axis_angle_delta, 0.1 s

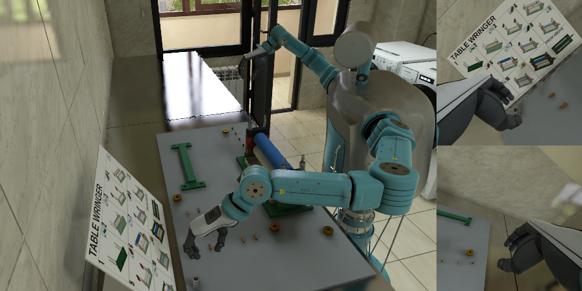R 449 -371 253, 18 21 -96, 97 -21 14, 29, tips 15 25 125, 21 68 125, 4 69 125. L 607 508 109, 3 -4 -100, -97 -24 -2, 36, tips 15 -21 124, 21 -72 126, 4 -72 125. Base. Camera 560 1052 713, 2 -87 -50, -100 -1 -2

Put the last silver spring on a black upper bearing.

right position: 0.0 0.0 0.0; rotation: -0.61 0.05 0.79 0.1; gripper: 2.8; thumb: 0.0 0.0 0.0; index: 0.0 -0.1 0.0; middle: 0.0 0.0 -0.1
left position: 2.4 2.2 -2.3; rotation: 0.76 0.53 0.37 2.7; gripper: 3.6; thumb: 0.0 0.0 0.0; index: 0.0 0.0 0.0; middle: 0.0 0.0 0.0
base: 0.0 0.0 0.0
